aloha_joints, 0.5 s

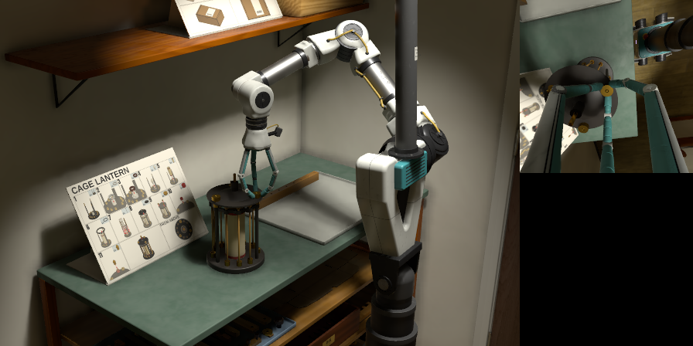R joints 137 13 -121 100 -50 69 110, 430 61 233, 0 -1 -100, -74 67 -1, 17, tips 0 -14 199, 15 3 199, -12 11 199. Torso joints 298. Base. Camera -777 1592 1108, 57 -73 -38, -79 -61 0
[2.398, 0.231, -2.106, 1.754, -0.874, 1.211, 1.923, 0.10, 0.000, -0.014, 0.199, 0.015, 0.003, 0.199, -0.012, 0.011, 0.199, 0.298, 0.000, 0.000, 0.000]

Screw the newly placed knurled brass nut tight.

[2.399, 0.230, -2.105, 1.754, -0.869, 1.213, 1.926, 0.14, 0.000, -0.018, 0.198, 0.018, 0.006, 0.199, -0.017, 0.013, 0.199, 0.298, 0.000, 0.000, 0.000]
